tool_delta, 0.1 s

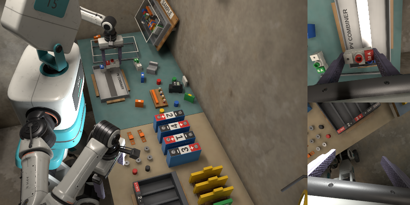R -95 919 467, 0 100 0, -40 0 -92, 128. L -176 1090 1264, 1 100 0, -96 1 -29, 75. Base. Camera 1187, 4 75 66, 100 -6 0

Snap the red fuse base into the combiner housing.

R500500500 L493526517499500500491 B500500500
